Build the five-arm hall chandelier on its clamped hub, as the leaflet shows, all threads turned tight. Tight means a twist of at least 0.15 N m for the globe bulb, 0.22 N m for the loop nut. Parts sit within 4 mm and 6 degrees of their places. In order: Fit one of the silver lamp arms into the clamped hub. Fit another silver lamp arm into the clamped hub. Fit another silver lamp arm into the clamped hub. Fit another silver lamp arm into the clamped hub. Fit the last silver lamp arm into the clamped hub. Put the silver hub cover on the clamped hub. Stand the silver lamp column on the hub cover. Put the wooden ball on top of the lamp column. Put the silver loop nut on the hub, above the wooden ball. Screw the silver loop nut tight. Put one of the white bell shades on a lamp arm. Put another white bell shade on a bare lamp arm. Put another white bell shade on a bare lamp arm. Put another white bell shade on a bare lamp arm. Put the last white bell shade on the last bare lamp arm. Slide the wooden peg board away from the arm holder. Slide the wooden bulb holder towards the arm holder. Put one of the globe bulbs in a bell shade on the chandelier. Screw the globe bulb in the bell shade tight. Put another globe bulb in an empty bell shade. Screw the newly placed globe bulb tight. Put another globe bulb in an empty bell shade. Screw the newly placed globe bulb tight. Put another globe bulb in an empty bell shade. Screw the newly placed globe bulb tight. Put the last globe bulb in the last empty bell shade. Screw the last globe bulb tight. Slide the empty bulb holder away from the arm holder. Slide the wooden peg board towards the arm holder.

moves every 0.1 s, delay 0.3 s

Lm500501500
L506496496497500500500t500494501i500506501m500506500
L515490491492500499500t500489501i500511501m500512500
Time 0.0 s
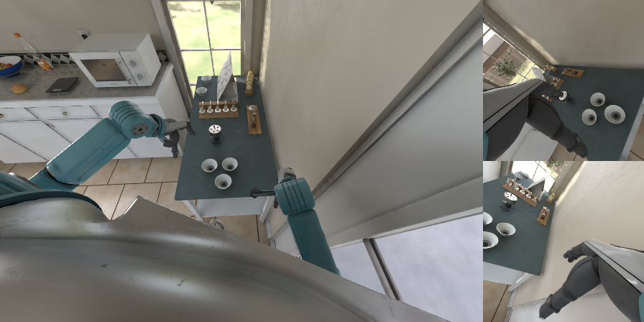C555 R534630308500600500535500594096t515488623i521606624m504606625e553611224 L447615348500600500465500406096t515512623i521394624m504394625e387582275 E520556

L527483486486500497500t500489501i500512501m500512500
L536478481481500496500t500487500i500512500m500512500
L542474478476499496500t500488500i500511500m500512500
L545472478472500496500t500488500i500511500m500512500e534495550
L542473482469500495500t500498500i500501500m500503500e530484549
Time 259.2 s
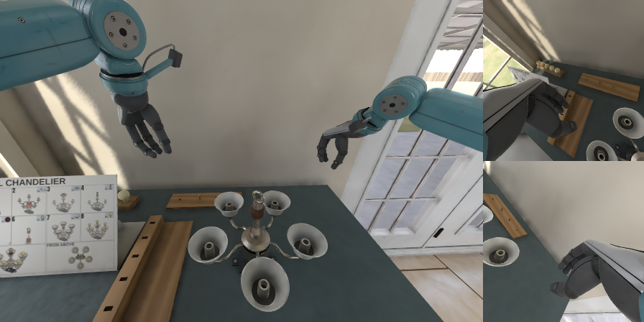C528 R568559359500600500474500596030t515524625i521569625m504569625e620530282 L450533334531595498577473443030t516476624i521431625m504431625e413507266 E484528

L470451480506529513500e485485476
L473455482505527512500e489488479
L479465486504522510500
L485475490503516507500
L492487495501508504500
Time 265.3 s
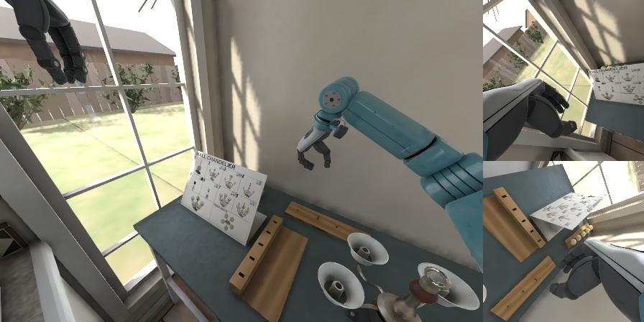C528 R562566362558581503428550548033t515522625i521571625m504571625e598543306 L426500328500600500527500404030t516476624i521431625m504431625e408507265 E484528

R496518495492474480500e493492503
R498518496492474480500e493494503
R499517497492473480500e494493502
R501517498492473480500e493494503
R503516499493476481500e495497502
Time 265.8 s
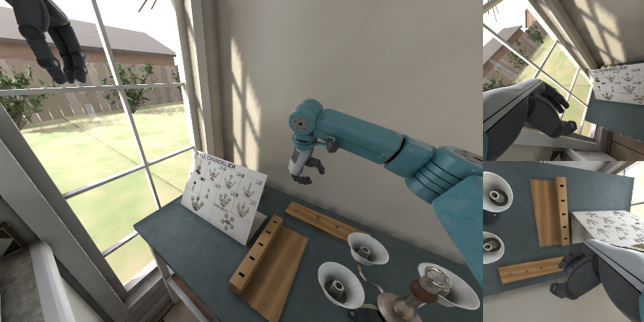C528 R560575360578557527440580504033t515522625i521571625m504571625e593540309 L426500328500600500527500404030t516476624i521431625m504431625e409507265 E484528

R503515501497488487500e496503502
R503513503503502494500
R504512505508516502500
R505511507511526508500
R506510509513531510500
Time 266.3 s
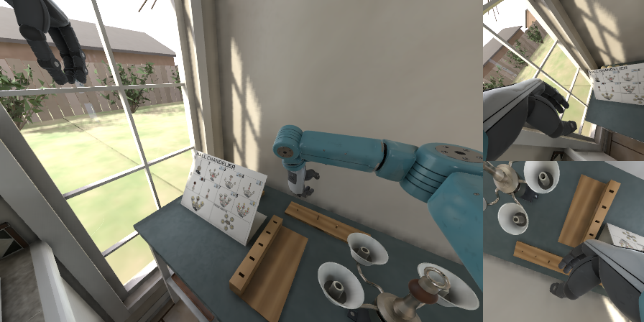C528 R562583361581537545465593486033t515522625i521571625m504571625e590540310 L426500328500600500527500404030t516476624i521431625m504431625e408507265 E484528

R507510510513531510500
R508508511514530510500
R510508511514530509500
R512507512514531509500
R513507513513531510500
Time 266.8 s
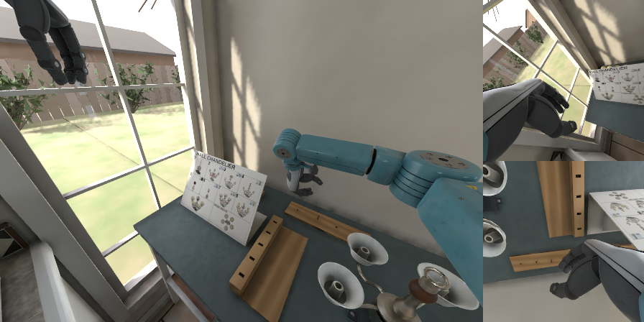C528 R565588365589545510454585526033t515522625i521571625m504571625e588544311 L426500328500600500527500404030t516476624i521431625m504431625e408507265 E484528

R514506513513530510500e503501499
R514506513514530509500e504500498
R515506513514530509500
R515506513514530510500
R515506512514530510500
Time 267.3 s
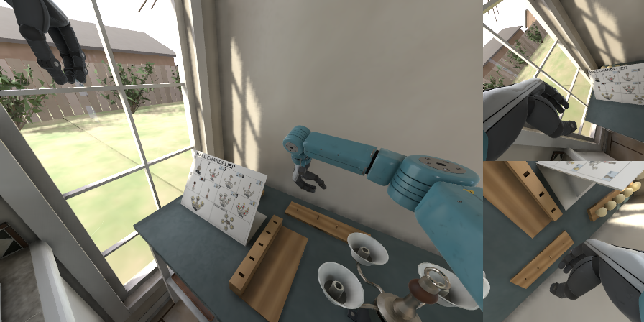C528 R572592370575561475469566568033t515522625i521571625m504571625e588546311 L426500328500600500527500404030t516476624i521431625m504431625e408507265 E484528

R515506512514530509500
R516506511513530509500
R516506511513531509500
R515507510514531509500
R514508509514530510500
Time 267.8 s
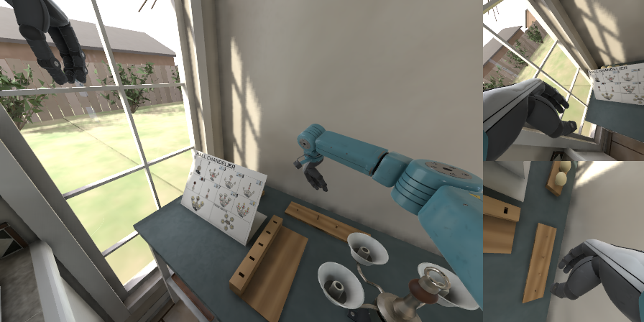C528 R578596375544580459504544590033t515522625i521571625m504571625e591548310 L426500328500600500527500404030t516476624i521431625m504431625e408507265 E484528

R514508507514530510500
R513509507514530509500
R512510506513531509500
R510512505513530509500
R511517506512526508500
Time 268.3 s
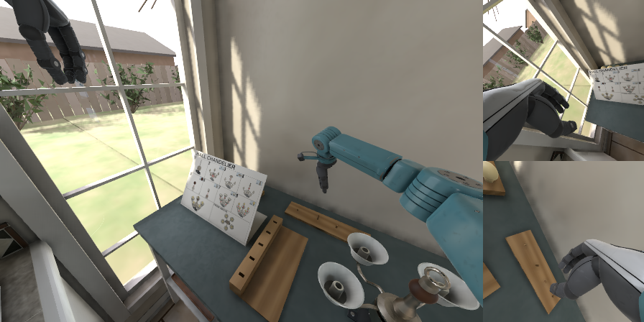C528 R585601380507594467549526583033t515522625i521571625m504571625e596552307 L426500328500600500527500404030t516476624i521431625m504431625e408507265 E484528

R512525507510521507500
R511541507506513504500
R508555505e493519501
R503557503
R500549501
